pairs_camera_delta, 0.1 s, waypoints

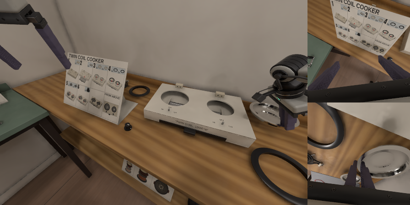R 527 89 444, 52 72 46, 16 -60 78, 12. L -337 -116 337, -9 52 85, 99 -5 13, 128. Base. Head 13 37. Camera 427, 0 -80 -61

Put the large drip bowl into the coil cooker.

R: position x=-62 y=-62 z=-10 rotation rx=-0.6 ry=-7.5 rz=-6.1 grip=-12 | L: position x=+1 y=+1 z=+0 | base forward=+0 left=+0 turn_left=+0.0
